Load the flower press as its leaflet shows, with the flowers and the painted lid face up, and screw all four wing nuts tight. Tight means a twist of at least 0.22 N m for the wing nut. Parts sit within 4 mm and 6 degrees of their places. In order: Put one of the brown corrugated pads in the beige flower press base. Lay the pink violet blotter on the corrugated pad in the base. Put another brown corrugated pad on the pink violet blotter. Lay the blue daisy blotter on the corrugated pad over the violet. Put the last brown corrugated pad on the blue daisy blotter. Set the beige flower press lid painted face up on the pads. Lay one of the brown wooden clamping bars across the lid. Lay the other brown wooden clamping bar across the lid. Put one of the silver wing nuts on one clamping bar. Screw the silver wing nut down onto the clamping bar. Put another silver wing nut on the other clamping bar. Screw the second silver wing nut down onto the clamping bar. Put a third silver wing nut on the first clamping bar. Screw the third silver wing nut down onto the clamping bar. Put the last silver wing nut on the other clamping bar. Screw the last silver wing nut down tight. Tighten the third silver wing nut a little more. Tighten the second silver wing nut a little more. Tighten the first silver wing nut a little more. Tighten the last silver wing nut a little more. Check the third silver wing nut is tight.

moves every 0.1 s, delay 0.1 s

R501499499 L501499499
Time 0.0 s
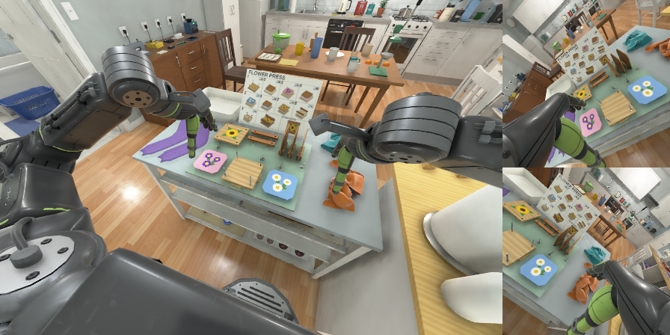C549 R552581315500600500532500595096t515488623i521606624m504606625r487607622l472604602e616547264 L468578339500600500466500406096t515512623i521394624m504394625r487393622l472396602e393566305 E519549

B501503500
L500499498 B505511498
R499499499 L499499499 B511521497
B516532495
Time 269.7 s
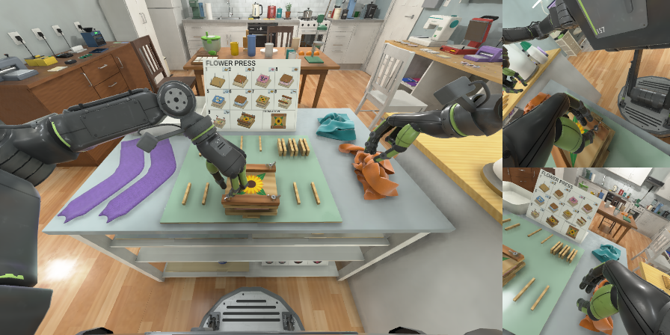C546 R576571328474597499498500600016t515531624i524562626m506562625r490540566l478539559e634549245 L486588313499600500405499530014t514467624i524438625m506438626r490460566l479461559e394547294 E500546

L498497499501453499500
L498498498501457500500
L498498498500458500500
L498498499500458499500
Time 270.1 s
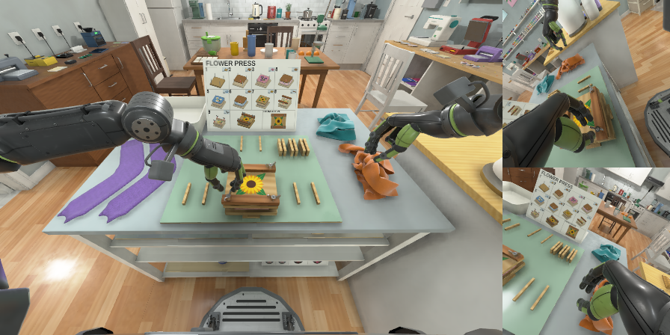C546 R577571328474596499498500600016t515531624i524562626m506562625r490540566l478539559e633549245 L485587313499600500407499463015t514468624i524438625m506438626r490460566l479461559e389540287 E500546

L498499499501458499500e510476502
L498499498501457500500
L499499498500454500500
L500499498500451500500e541475523
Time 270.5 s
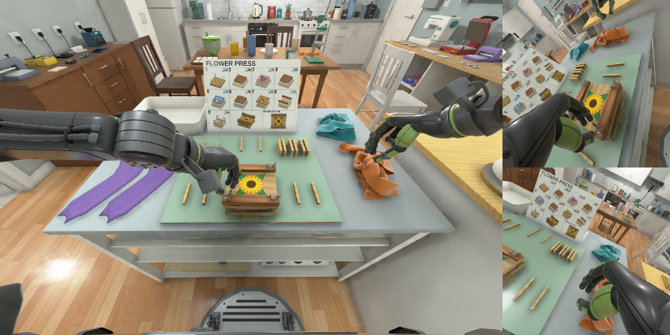C546 R577571328474596499498500600016t515531624i524562626m506562625r490540566l478539559e633549245 L485587312499600500447499415015t514468624i524438625m506438626r490460566l479461559e397530291 E500546

L500499498500447500500
L499500498500443500500e560474522
L499501497500441500500e563473515
L500501496500442501500e561466504
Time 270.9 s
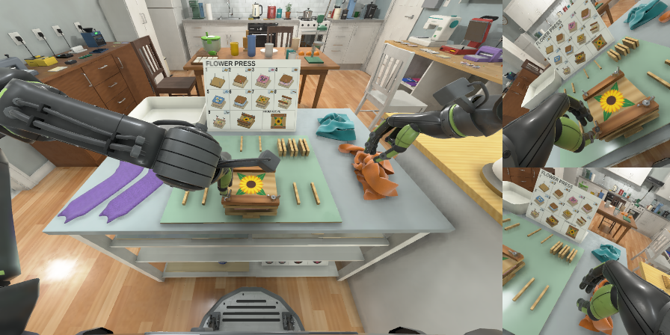C546 R577571328474597499498500600016t515531624i524562626m506562625r490540566l478539559e633549245 L485588312500600499524499403015t514468624i524438625m506438626r490460566l479461559e420519299 E500546

L500502497500447500500e554471498
L500505497500457500500
L499513499499487500500
L498518501499520501500
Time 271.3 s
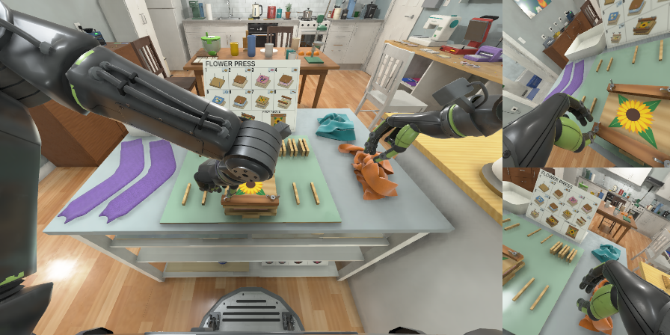C546 R576571328474596499498500600016t515531624i524562626m506562625r490540566l478539559e633549245 L485590311500600500580500440015t514468624i524438625m506438626r490460566l479461559e434514300 E500546

L497513501499543501500e475505497
L498504501500554500500e456509493
L499499501500558499500
L499499501500559500500
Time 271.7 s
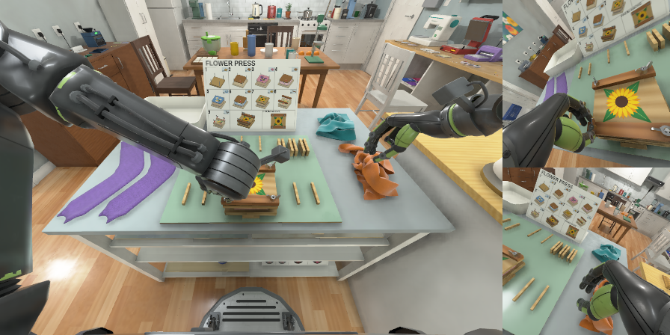C546 R576571328474596499498500600016t515531624i524562626m506562625r490540566l478539559e633549245 L484594312499600499527499404016t515469625i524437625m506438626r490460566l479461559e417518298 E500546

L499499501500556500500
L500499501500552500500e448520476
L500499501501547499500
L500499501501542499500
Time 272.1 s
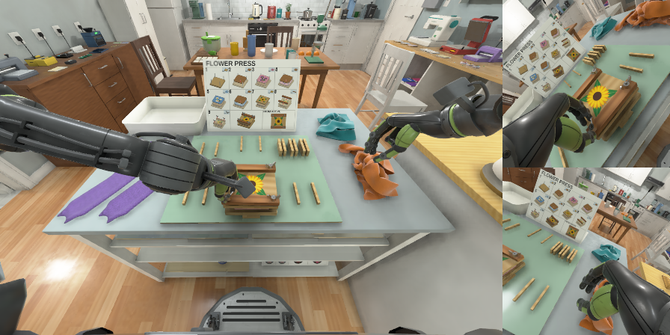C546 R576571328474596499498500600016t515531624i524562626m506562625r490540566l478539559e633549245 L485595312498600499458498409016t516469625i524437625m506438626r490460566l479461559e400525291 E500546

L500499501500539499500t499500499i499501500
L500499501499537499500
L500499501500536499500
L501499501500536500500t498499500i500502500e496522506
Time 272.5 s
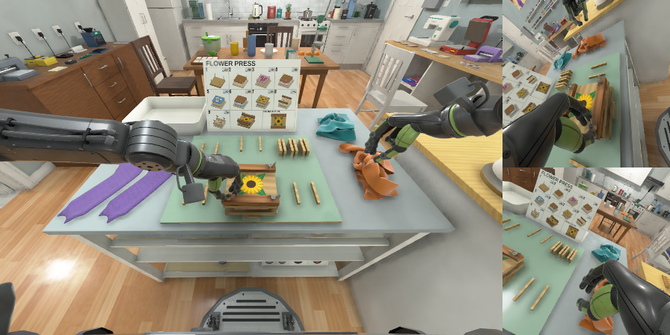C546 R577571328474596499498500600016t515531624i524562626m506562625r490540566l478539559e633549245 L485595312499600500411499455017t516469624i523437625m506438626r490460566l479461559e390532286 E500546

L501499501499537500500t498499500e501537514
L501499500499542500500e507549520
L500499500499547500500
L501499500499553500500t497498500
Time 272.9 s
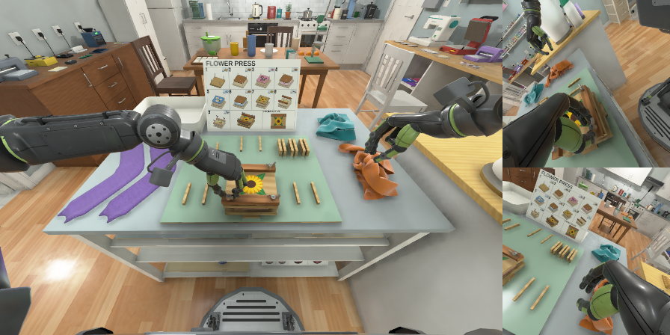C546 R577571328474596499498500600016t515531624i524562626m506562625r490540566l478539559e633549245 L486594313499600500401499512017t516469624i523437626m506438626r490460566l479461559e394548293 E500546

L502499499499557500500
L502499498499559500500
L501499497499559500500i500502499e549500527
L501499498499543500500
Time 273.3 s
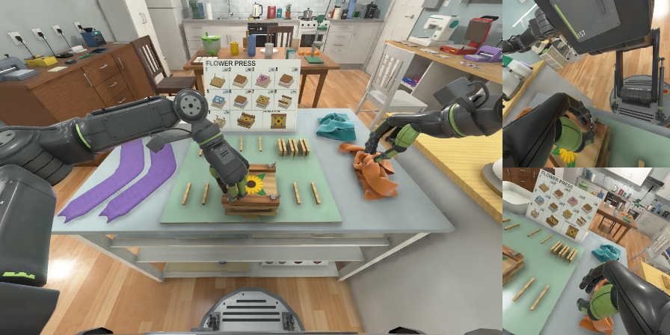C546 R577571328474597499498500600016t515531624i524562626m506562625r490540566l478539559e633549245 L486594313500600501434499575016t515469625i523437626m506438626r490460566l479461559e406553302 E500546

Lt498499499
L499498499500504500500
hold
Li500500501
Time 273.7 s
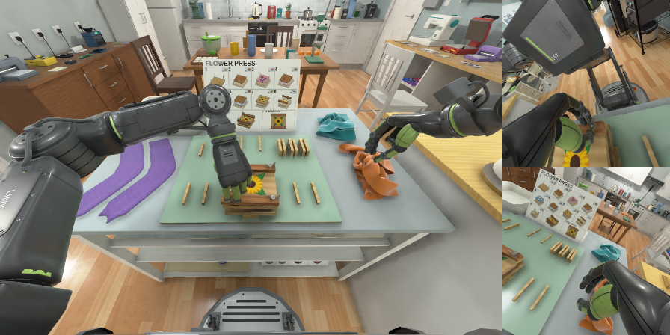C546 R576571328474596499498500600016t515531624i524562626m506562625r490540566l478539559e633549245 L487594312500600500467500594015t514468624i523439625m506438626r490460566l479461559e414552307 E500546

L500494499500483501500t499499500
L499488500500461501500i501500500e470491485
L497485500500447500500t500499500e459488477
L496486500500443499500t501500500i500499500e458485472
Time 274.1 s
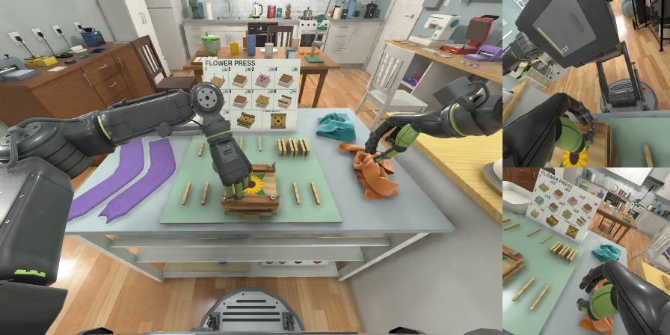C546 R576571328474596499498500600016t515531624i524562626m506562625r490540566l478539559e633549245 L486592312499600500435499576015t513468624i524439626m506438626r490460566l479461559e404549301 E500546

L497489500500443499500e461484470
L498493500500445499500t501501500e468482471
L498495499501449499500e478475474
L498497498501455499500e486474479
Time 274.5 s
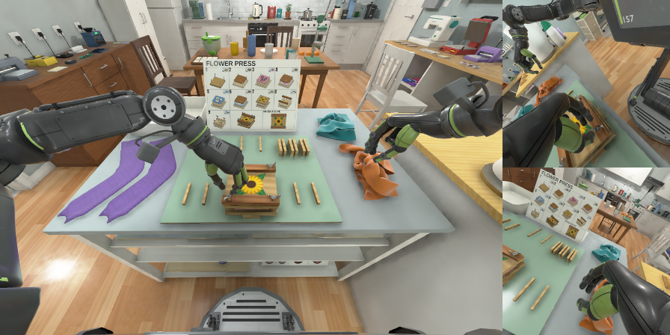C546 R577571328474596499498500600016t515531624i524562626m506562625r490540566l478539559e633549245 L486588313499600499400499503016t514468624i524437626m506438626r490460566l479461559e391541289 E500546

L498498498500458499500
L498498499500460500500
L498498499500460500500
L498499499500459500500e515474502
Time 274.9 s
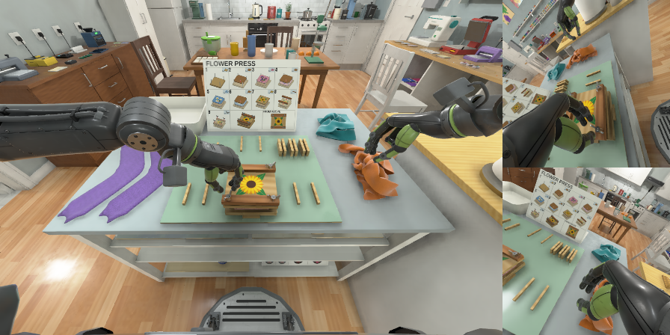C546 R577571328474596499498500600016t515531624i524562626m506562625r490540566l478539559e633549245 L485588313499600499413499451016t514469624i524437626m506438626r490460566l479461559e390534286 E500546

L498500498500456500500
L499499498501453500500
L500499498501450500500e545472520
L500499498500446500500
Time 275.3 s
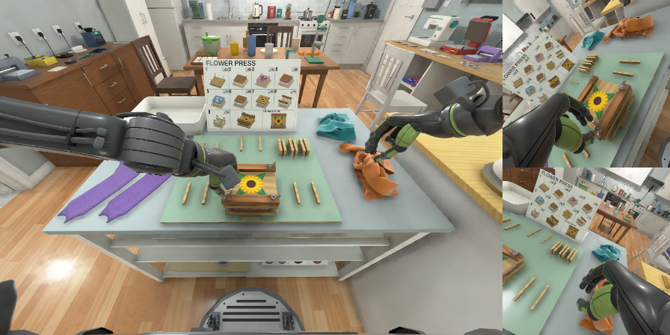C546 R577571328474596499498500600016t515531624i524562626m506562625r490540566l478539559e633549245 L485587312499600499460499408016t514469624i524437626m506438626r490460566l479461559e399523289 E500546

L500499498500442500500e563474519
L499500497500441501500
L499502496499444501500e555489512
L500505496499448500500e545496509
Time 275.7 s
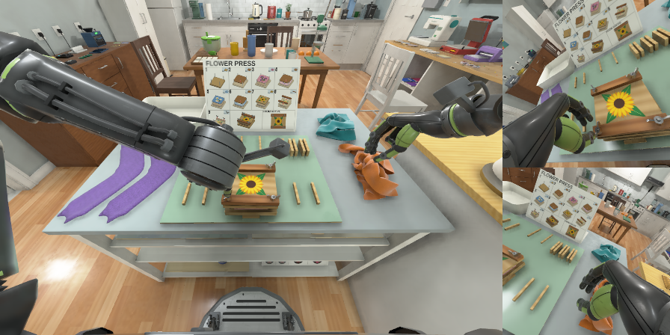C546 R576571328474596499498500600016t515531624i524562626m506562625r490540566l478539559e633549245 L485588312500600499541499409016t514469624i524437626m506438626r490460566l479461559e423513297 E500546

L501508497500465500500
L499515499499498501500
L497517501499527501500
L497510501500547500500
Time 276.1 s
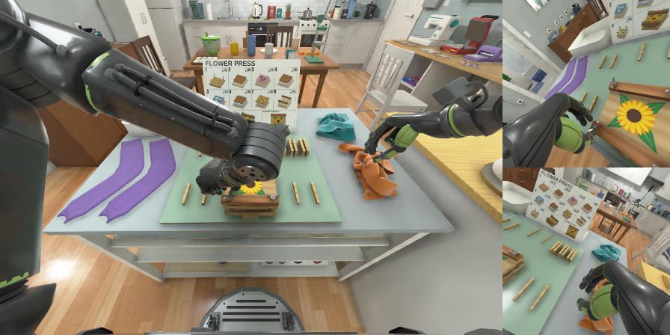C546 R576571328474596499498500600016t515531624i524562626m506562625r490540566l478539559e633549245 L484593311499600498572500431016t514469624i524437626m506438626r490460566l479461559e432514300 E500546

L499503501500556499500
L500500501500559499500
L499499501500558500500
L499499501500555500500i500501499
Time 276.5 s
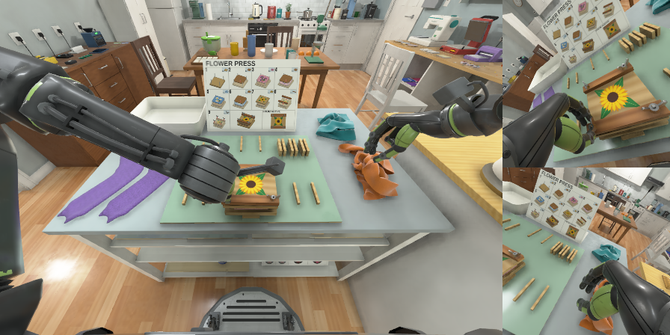C546 R576571328474596499498500600016t515531624i524562626m506562625r490540566l478539559e633549245 L485595312499600499499499400017t515469624i524437626m506438626r490460566l479461559e409521295 E500546

L500499501500551499500t500499500e451522476
L500499501500546499500
L500498501500541499500
L500499501500538499500t499499500i500502500
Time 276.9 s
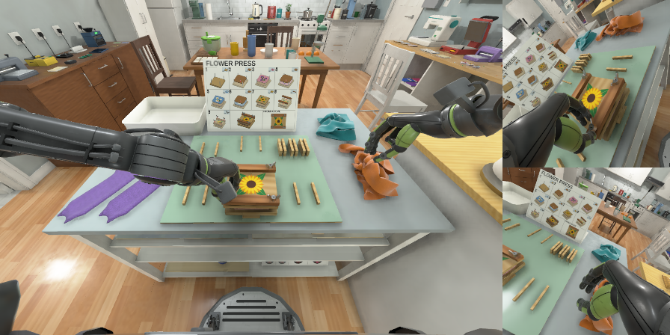C546 R577571328474596499498500600016t515531624i524562626m506562625r490540566l478539559e633549245 L485595312498600499439498421017t516469624i524437625m506438626r490460566l479461559e395527288 E500546

L500499501500537499500
L501499500500536499500
L501499500500536499500e497528508
L501499500500539500500t498498500i500502499e502543516
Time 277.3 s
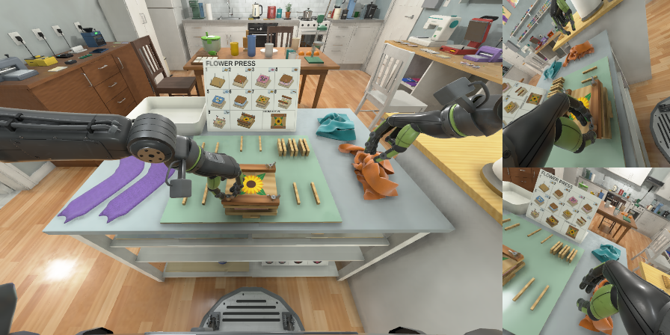C546 R577571328474596499498500600016t515531624i524562626m506562625r490540566l478539559e633549245 L486595312499600499404499471017t516470625i524437626m506438626r490460566l479461559e390537287 E500546

L500500500500545500500i500502499e513552523
L500500500500551500500
L501500499499556500500
L502499498500559500500
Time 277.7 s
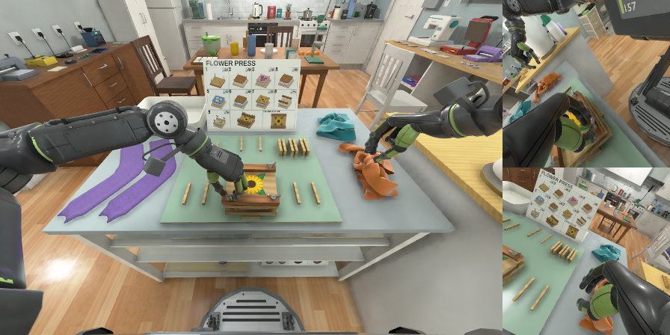C546 R577571328474597499498500600016t515531624i524562626m506562625r490540566l478539559e633549245 L486594313499600499407499538016t515468625i524437625m506438626r490460566l479461559e399553298 E500546

L502499498500560500500
L501498498500549500500t499498499
L500492499500508500500i500502500e508495504
L498487500501466501500t498498499i500500501e473489486
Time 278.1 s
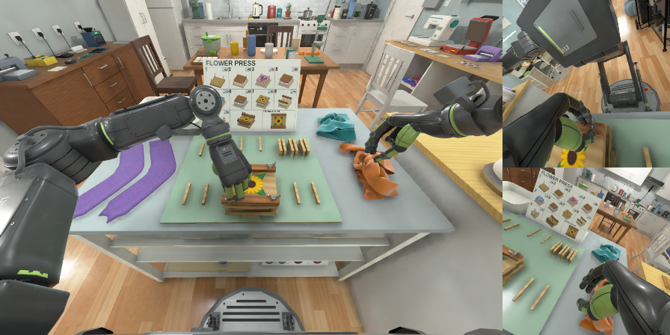C546 R576571328474596499498500600016t515531624i524562626m506562625r490540566l478539559e633549245 L487594312501600498456502590016t516469625i524439625m506438626r490460566l479461559e411555305 E500546

L496485500501446501500e459486476
L496487500501443501500t500501500i500499500e460486473
L497491500500444500500e465484472
L498494500501447500500i500499500
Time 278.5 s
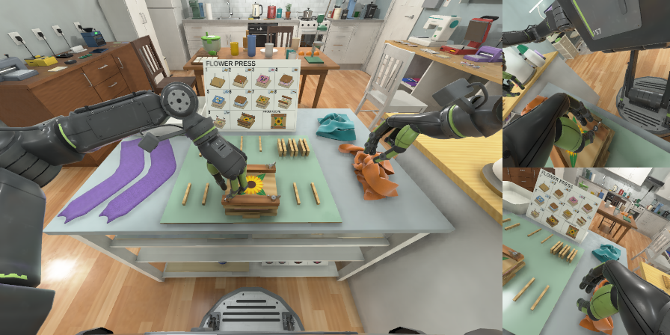C546 R576571328474597499498500600016t515531624i524562626m506562625r490540566l478539559e634549245 L486589313499600499410499544014t514467624i524439626m506438626r490460566l479461559e398551297 E500546

L498497500501452500500
L498498499501455499500t501500500
L498498498500456499500
L498498498500457500500
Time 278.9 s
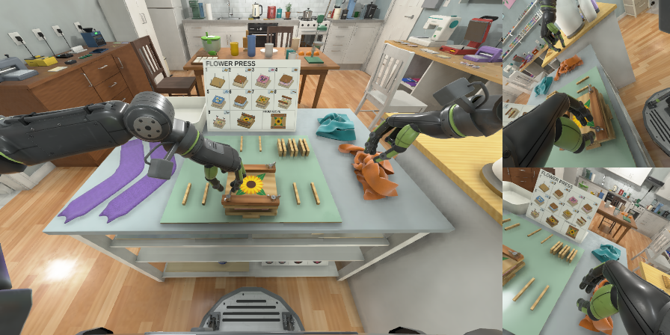C546 R577571328474596499498500600016t515531624i524562626m506562625r490540566l478539559e633549245 L485588313499600499407499464016t515469624i524438626m506438626r490460566l479461559e389542287 E500546

L498499499500457500500e511476503
L499500499500455500500
L499499498500453500500e529473516
L499499498501451500500
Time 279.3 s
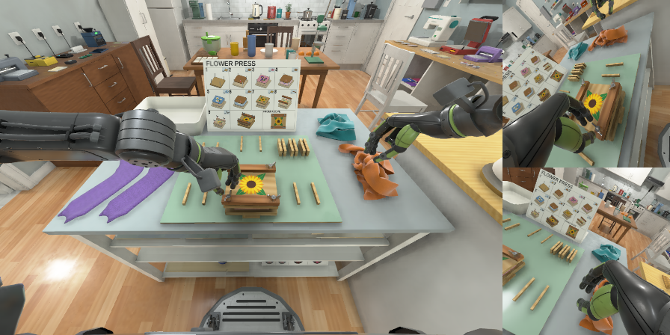C546 R577571328474596499498500600016t515531624i524562626m506562625r490540566l478539559e633549245 L485588312499600499448498415016t515469624i524438626m506438626r490460566l479461559e396531291 E500546

L499499498501447501500
L500499497500443501500e561474524
L500500497500442501500e564469514
L500501497500442501500e562462502
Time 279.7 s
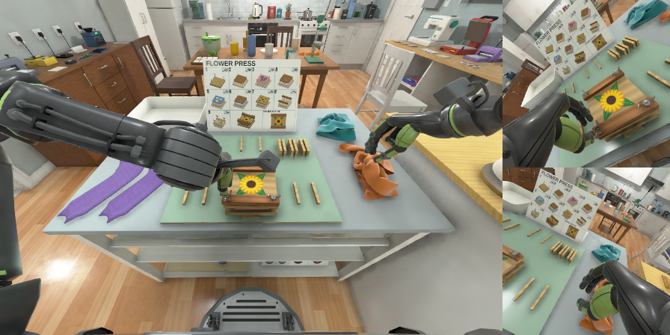C546 R577571328474597499498500600016t515531624i524562626m506562625r490540566l478539559e633549245 L485588312500600499514499401016t515469624i524438626m506438626r490460566l479461559e413523299 E500546

L500503497500446500500e553473499
L500505497500457500500e535496506
L498513498499488501500e512511509
L497518500499520501500
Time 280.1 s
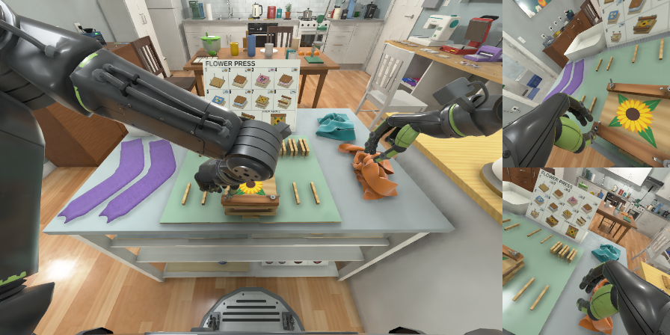C546 R576571328474596499498500600016t515531624i524562626m506562625r490540566l478539559e633549245 L485589311500600500578500438016t515469624i524438626m506438626r490460566l479461559e433514300 E500546

L497513501499542500500
L499504501500554499500
L500499501500559499500e445509485
L499499501500559500500
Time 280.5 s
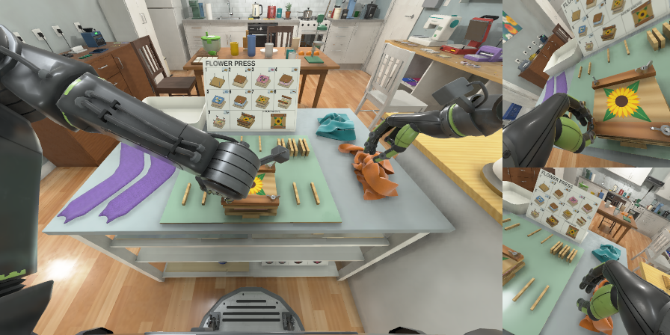C546 R576571328474596499498500600016t515531624i524562626m506562625r490540566l478539559e633549245 L484595311500600498538499407016t515469624i524438626m506438626r490460566l479461559e423519300 E500546

L499499501500556500500t499500500e441519476
L500499501500552499500
L500499501500547499500e459518478
L500499501500542499500i500502499
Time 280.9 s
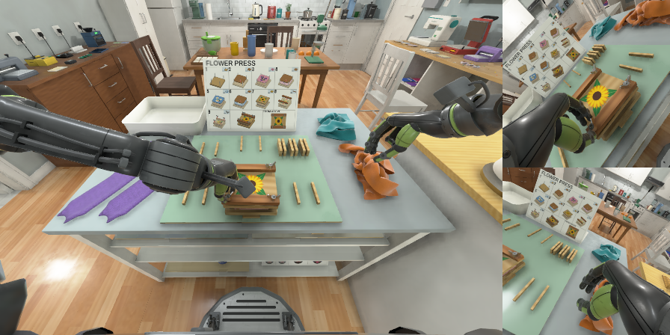C546 R577571328474596499498500600016t515531624i524562626m506562625r490540566l478539559e633549245 L485595312499600499450498413017t516469624i524437626m506438626r490460566l479461559e396527289 E500546

L500499501500539499500t498499500
L501499501500537499500
L501498501500536499500
L501498501500536499500e495525505
